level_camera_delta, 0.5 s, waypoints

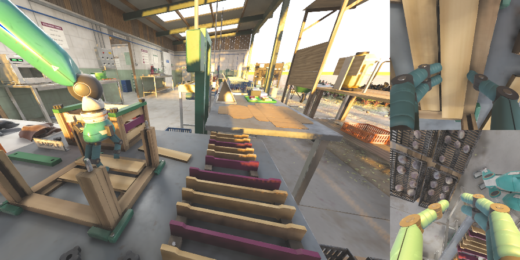R 362 67 -189, -1 100 1, -96 0 -29, 20, tips 0 -19 145, 12 18 146, -12 18 147. L -285 275 354, 0 100 -1, 19 1 98, 40, tips 0 29 144, 12 -29 146, -12 -29 146. Base. Head 46 24. Camera 316, 0 41 91, 100 0 0

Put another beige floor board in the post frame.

R500500500500500500501t500500500i500500500m500500500 L501504500500500500509t500505500i500495500m500495500 B500500500
